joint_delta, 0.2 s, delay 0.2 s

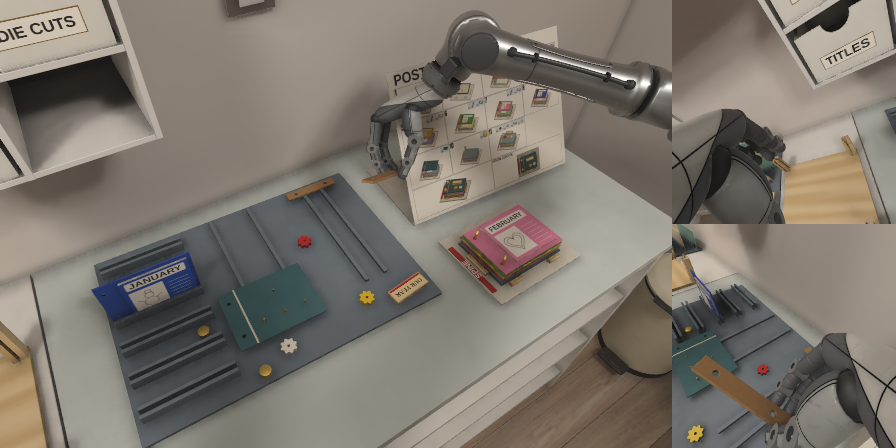R joints 13 66 -10 106 86 -69 24, 553 -418 960, -28 43 -86, 96 17 -23, 16, tips 16 33 135, 25 66 135, 6 65 136, -11 59 132. L joints 64 64 -48 117 58 -85 63, 673 250 1166, 0 0 -100, -100 0 0, 104, tips 9 10 133, 25 -112 135, 7 -113 135, -11 -113 131. Torso joints 788. Base. Camera 280 118 1473, 40 -54 -74, -81 -59 0

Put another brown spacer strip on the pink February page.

R413515550517564515210485t500508498i499495499m501496499r500501500 L500500500500500500500500 B500500500
